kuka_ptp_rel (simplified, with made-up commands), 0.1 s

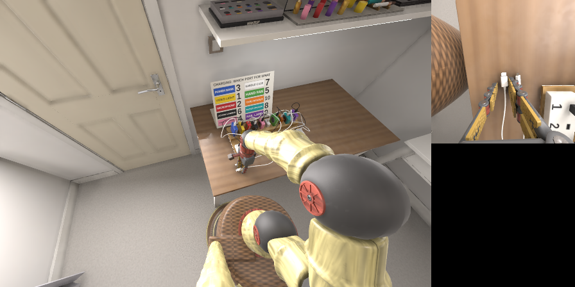R joints -8 -33 72 103 -1 42 82, 341 39 22, -9 -3 -100, 95 28 -9, 27. Torso joints 116. Base. Camera 39 192 812, 51 0 -86, 1 -100 0

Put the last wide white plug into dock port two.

PTP_REL {A1 0.01, A2 -0.16, A3 0.00, A4 0.14, A5 0.00, A6 -0.03, A7 0.00}
GRIP(0.0)
